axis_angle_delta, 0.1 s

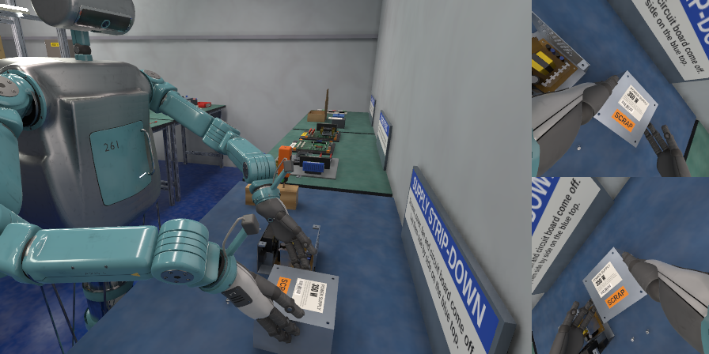R 601 -217 134, 14 95 -27, 48 -31 -82, 27, tips 56 104 74, 27 140 101, 4 150 105. L 601 -149 134, 18 -94 -28, -47 -33 82, 26, tips 55 -104 74, 26 -140 101, 3 -150 105. Base. Camera 713 -690 500, -25 91 -33, 96 27 2

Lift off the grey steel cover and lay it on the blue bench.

right position: -0.2 -1.1 1.2; rotation: 0.85 -0.02 0.53 2.6; gripper: 2.0; thumb: 0.0 0.0 0.0; index: 0.0 -0.3 0.3; middle: 0.1 -1.0 0.9
left position: -0.4 1.1 1.3; rotation: -0.86 0.02 -0.51 2.7; gripper: 2.0; index: 0.0 0.3 0.2; middle: 0.1 0.8 0.8
base: 0.0 0.0 0.0
